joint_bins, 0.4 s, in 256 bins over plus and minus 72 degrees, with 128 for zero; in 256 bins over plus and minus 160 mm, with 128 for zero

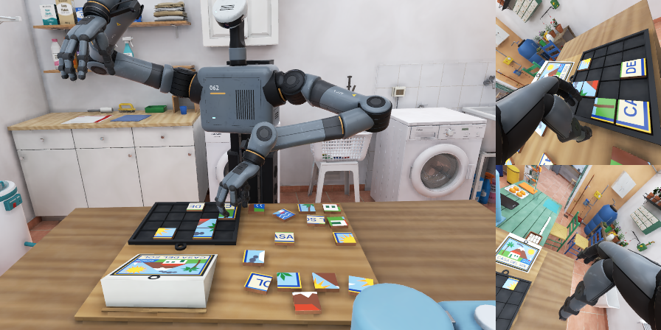R joints 93 79 -52 112 87 -92 55, 562 -200 453, 0 0 -100, 100 0 0, 96, tips 17 -13 122, 29 106 123, 6 107 125, -18 107 121. L joints 35 74 -61 139 35 -54 50, 459 113 67, 1 0 -100, -83 55 -1, 57, tips 17 -10 123, 27 -83 124, 6 -83 125, -13 -40 66. Torso joints 716. Base. Camera 1251 410 497, -90 -29 -34, -29 96 -3

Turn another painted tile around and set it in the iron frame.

128 128 128 128 128 128 128 255 128 128 128 128 128 128 128 128 128 128 128 128 114 141 140 123 119 120 164 152 128 128 128 128 128 128 128 128 128 128 128 128 129 128 128 128
